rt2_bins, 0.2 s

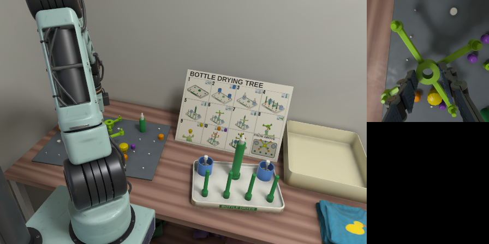R 400 225 101, 1 -1 -100, 84 54 0, 38. Base. Camera -325 -262 747, 80 19 -57, 27 -96 5

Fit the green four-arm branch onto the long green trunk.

0 131 92 140 130 129 130 255 128 128 128
